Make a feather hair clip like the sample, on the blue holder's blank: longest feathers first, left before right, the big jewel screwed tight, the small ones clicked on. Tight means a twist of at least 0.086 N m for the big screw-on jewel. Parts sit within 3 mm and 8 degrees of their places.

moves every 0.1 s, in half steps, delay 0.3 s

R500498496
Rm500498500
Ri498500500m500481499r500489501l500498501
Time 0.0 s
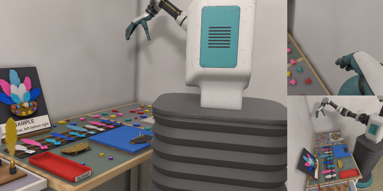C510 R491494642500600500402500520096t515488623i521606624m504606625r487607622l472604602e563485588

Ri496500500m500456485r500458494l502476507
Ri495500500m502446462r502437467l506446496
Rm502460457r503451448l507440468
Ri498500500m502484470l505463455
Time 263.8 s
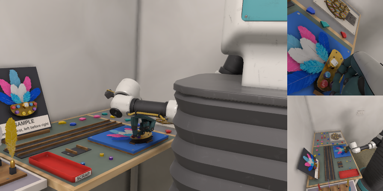C510 R499589514499600502558499582000t517540604i520551605m507545563r490543556l478542551e550541446

R501468494t500492502i498511502m500500506r500498508l501498506
R500454496t500490502i498513501m500499509r500499506l501498506
R501466494r500500502
R500484496t500496500m500499504r500500502l501499503
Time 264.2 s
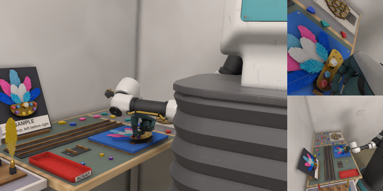C510 R499588514500600500557500582000t517539605i519553607m507544565r490542558l478541553e551541446

Rm500500502r500500502l500500502
hold
Rr500500501l500500501
Rr500499501 B500499501
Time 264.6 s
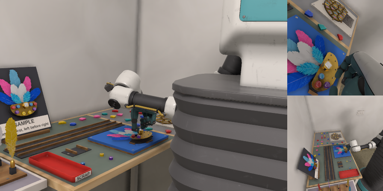C510 R499583513500600500557500582009t517530607i518564608m507543573r490541564l479539559e550541446

B499496503
B498491506
B497486509
B496481512
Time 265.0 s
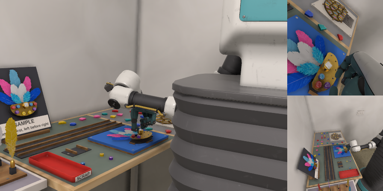C510 R499583513500600500557500582009t517530606i518564608m507543574r490541566l478539560e550541446

B494477515
B494473518
B493469521
B493466523
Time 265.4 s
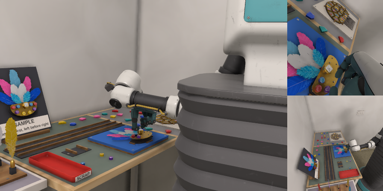C510 R500583517500600500555500584009t517530606i518564608m507543574r490540566l478539560e553541452

B492462526
B491459528
B491456529
B490454531
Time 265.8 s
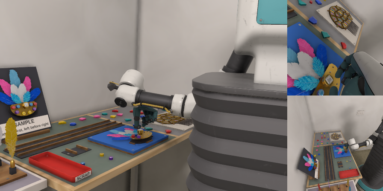C510 R501583524500600500549500587009t517530606i518564608m507543574r490540566l478539560e559541464

B490452532
B490452532
B490451533
B490450534
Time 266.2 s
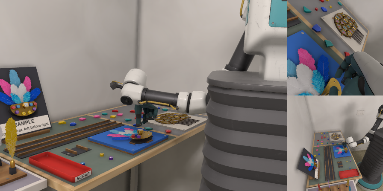C510 R501583534500600500541500591009t517530606i518564608m507543574r490540566l478539560e565541480

B490450534
B490451533
B490452532
B490454531
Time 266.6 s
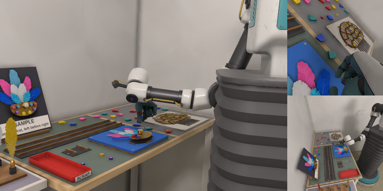C510 R501583545500600500532500595009t517530606i518564608m507543574r490540566l478539560e569541497

B490455530
B491458529
B492461526
B492463525
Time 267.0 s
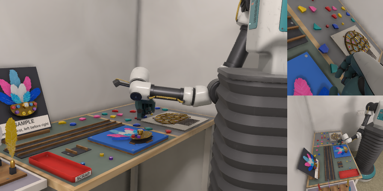C510 R499583556500600500522500597009t517530606i518564608m507543574r490540566l478539560e572541515

B493467522
B494471520
B495476516
B495480514
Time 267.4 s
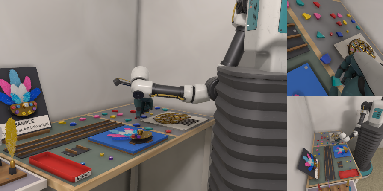C510 R497583565500600500515500599009t517530606i518564608m507543574r490540566l478539560e573541528

B496484511
B497488508
B498493504
hold
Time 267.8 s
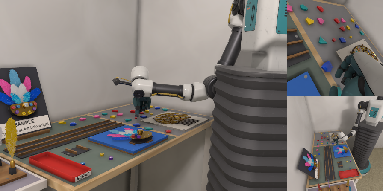C510 R495583570500600500510500600009t517530606i518564608m507543574r490540566l478539560e573541536

hold
hold
hold
R502498501
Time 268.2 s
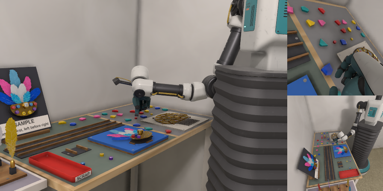C510 R495583571500600500509500600009t517530606i518564608m507543574r490540566l478539560e573541538

hold
hold
hold
hold
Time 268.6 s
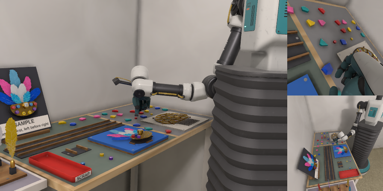C510 R495583571500600500509500600009t517530606i518564608m507543574r490540566l478539560e573541538

R506498517500484500500
R512498536500468500500
R515498547500460500500
R513498546500460500500
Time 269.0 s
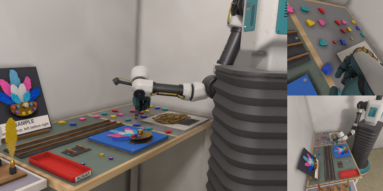C510 R495583572500600500505500600009t517530606i518564608m507543574r490540566l478539560e574541539

R513498546500460500500
R513498546502460501500
R514498544502460501500
R514498544500460500500
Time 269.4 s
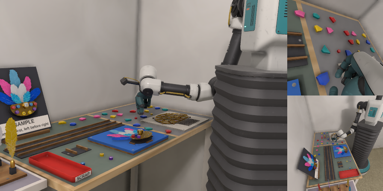C510 R498583582500600500477500597009t517530606i518564608m507543574r490540566l478539560e584544549

R513496546500460500500
R512498548500460500500
R512498545500460500500
R512498545500460500500
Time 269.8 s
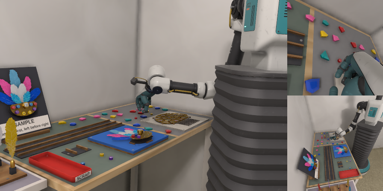C510 R501583592500600500450500586009t517530606i518564608m507543574r490540566l478539560e594543564

R512498545500460500500
R512498545500460500500
R513498546500460500500
R513498546499460502500
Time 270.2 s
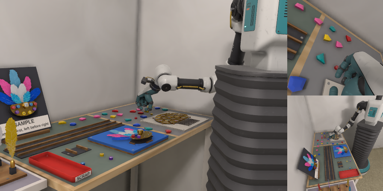C510 R503583602500600500427500568009t517530606i518564608m507543574r490540566l478539560e602536582

R512498545499462502500
R512498545500462500500
R512498545500460500500
R512498545500460500500
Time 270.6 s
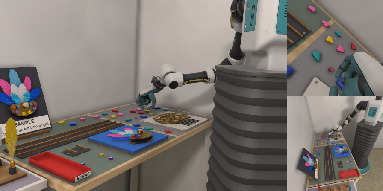C510 R506584612500600500411500545009t517530606i518564608m507543574r490540566l478539560e608523600

R512498545500460500500
R513498543500460500500
R513498543500462500500
R513498543500464500500
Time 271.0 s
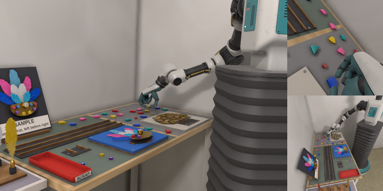C510 R508584622500600500402500517009t517530606i518564608m507543574r490540566l478539560e608508613

R511496543500464500500
R511496538501466498500
R510498535501466498500
R512500536500464500500
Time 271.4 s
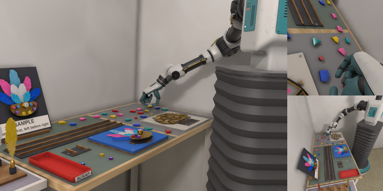C510 R511584631500600500400500490009t517530606i518564608m507543574r490540566l478539560e603496619

R510504535500466500500
R508520532500472500500
R507536524500480500500
R506544510500488500500
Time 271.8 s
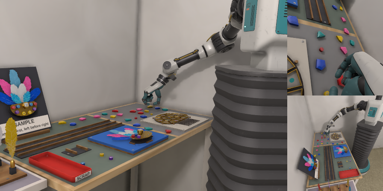C510 R513585640500600501406500467009t517530606i518564608m507543574r490540566l478539560e597495620

R503538499
R500520496
hold
hold
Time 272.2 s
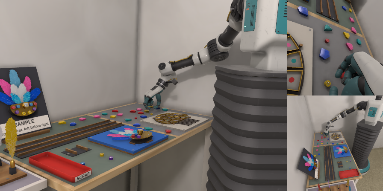C510 R514594644500600500409500458009t517530606i518564608m507543574r490540566l478539560e591506614

hold
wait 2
R502494496
hold
hold
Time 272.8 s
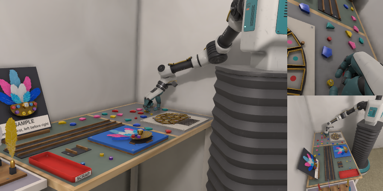C510 R514595644500600501409500458009t517530606i518564608m507543574r490540566l478539560e590507613

R497508494500496500500
R493520492500494500500
R493522492498494499500
R497516496
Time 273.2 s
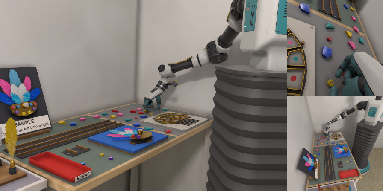C510 R514595644500600501410500457009t517530606i518564608m507543574r490540566l478539560e590508613

R499508497
hold
hold
hold
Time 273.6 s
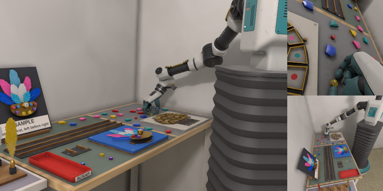C510 R513600643500600500411500455009t517530606i518564607m507543574r490540566l478539560e584512609

Rt500505500i500496500
R502496496
Ri500496500
Ri500496500
Rt500497500i500499500
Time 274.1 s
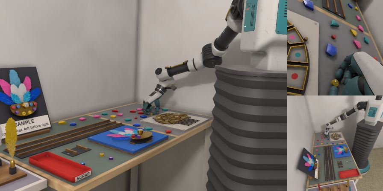C510 R513600643500600500411500455006t517532606i518562607m507543574r490540566l478539560e584512609

Rt501500499i501498499m500500499r500500499l501500498
R502496496t501502498m500500497r500500497l501500497
Ri501496499
Rt500503499m500500497r500500497l501500497
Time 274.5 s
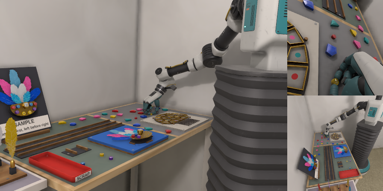C510 R513600643500600500411500455004t517533606i518560608m507543574r490540566l478539560e584512609

Rm500500497r500500497
Rt500503499i500497499m500500497l500500498
Rm500500497r500500497l500500498
Ri500496499m500500497l500501498
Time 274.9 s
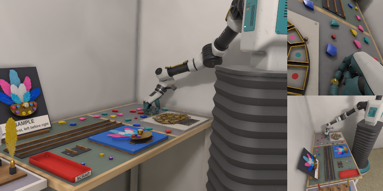C510 R513600643500600500411500455002t518534606i519558607m507544570r490540562l479539556e584512609

R502494496r500501498
R501482498i500497499m500501498l500501499
R501466498t500502499m500501500r500502499
R501448498r500501500
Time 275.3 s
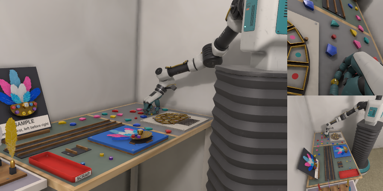C510 R513600643500600500411500455002t518534606i518558608m507544566r490540559l479540554e584512609

R502436496l500500501
R502434496m500500501r500500501
R502442496t500502500
R500462496m500499501r500500501
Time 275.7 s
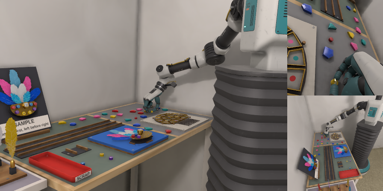C510 R513592643500600500411500455003t518534606i518558608m507545566r490542558l478540553e591505615

hold
Rm500500501
Rr500500501l501500501
hold
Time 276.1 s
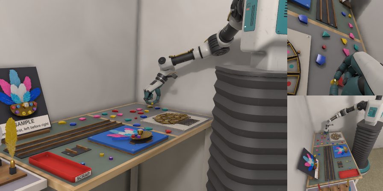C510 R513583643500600500411500455003t517533607i518558608m507544567r490542559l478540554e594497619

B500502504
B498506515
B496513530
B494520546
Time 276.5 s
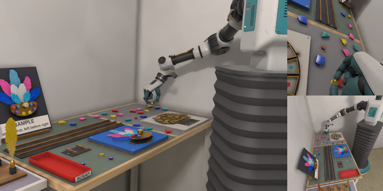C510 R513583643500600500411500455003t517533607i518558608m507544567r490541560l479540555e593497619

B493525557
B492528565
B491530569
B491530569
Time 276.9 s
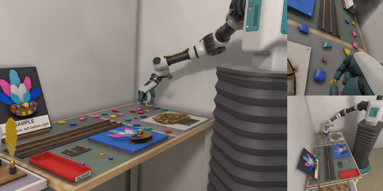C510 R501584626500600499416500446003t517533607i518558608m507544567r490541560l479540555e581497609

B491528565
B493524556
B495519545
B496513531
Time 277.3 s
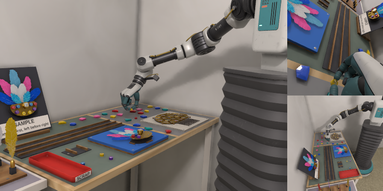C510 R482583589501600500429500430003t517533607i518558608m507544567r490541560l479540555e564497589

B498506514
hold
hold
hold
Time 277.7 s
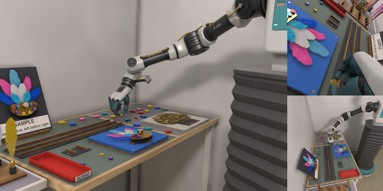C510 R475583567500600500438500422003t517533607i518558608m507544567r490542560l479540555e558498579

hold
hold
hold
hold
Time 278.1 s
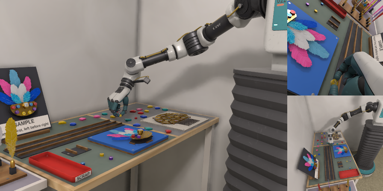C510 R475584568500600500438500422003t517533607i518558608m507544567r490542560l479540555e558497580

hold
hold
hold
R516496470500496500500
